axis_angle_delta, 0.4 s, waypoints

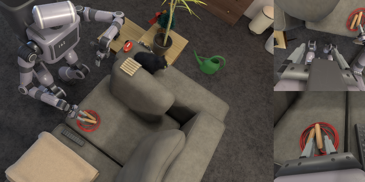R 507 -249 63, 72 28 -64, 35 -94 -2, 36. L 393 93 361, 0 0 -100, 0 -100 0, 94. Camera 910 -734 1754, -11 49 -87, 81 55 21

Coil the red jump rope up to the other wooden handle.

right position: -2.8 -4.4 7.5
left position: 0.0 0.0 0.0
